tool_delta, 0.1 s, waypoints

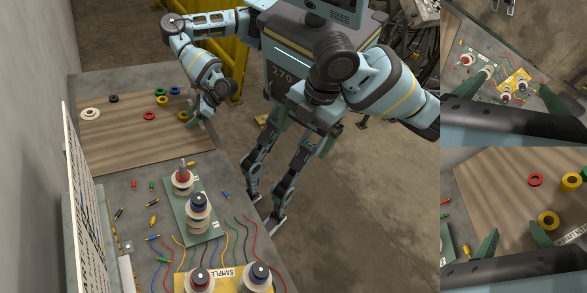R -52 847 905, -64 77 -4, -4 1 100, 62. L 231 497 493, 0 100 0, 69 0 -72, 110. Base. Camera 1755, 6 74 67, 100 -9 0

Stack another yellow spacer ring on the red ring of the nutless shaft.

R507564515484500520500 L500500500500500500500 B500500500
